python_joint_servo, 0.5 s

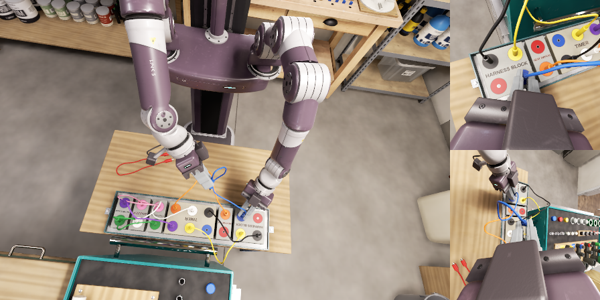R joints -14 25 12 100 -112 -27 26, 530 29 281, 36 53 -76, 83 19 53, 10. L joints 8 47 28 89 -54 -28 20, 569 171 68, 56 -31 -77, -50 -87 -1, 11. Torso joints 810. Base. Camera 706 28 873, -42 6 -90, -8 99 11
right.servo_j([-0.250, 0.428, 0.204, 1.749, -1.960, -0.477, 0.457])
right.gripper.move(0.010)
left.servo_j([0.136, 0.814, 0.488, 1.556, -0.949, -0.497, 0.352])
left.gripper.move(0.011)
torso.move(0.810)
base.move(0.000, 0.000, 0.000)

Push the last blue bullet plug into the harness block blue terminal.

right.servo_j([-0.249, 0.437, 0.199, 1.743, -1.971, -0.480, 0.468])
right.gripper.move(0.000)
left.servo_j([0.134, 0.863, 0.490, 1.514, -0.939, -0.497, 0.342])
left.gripper.move(0.000)
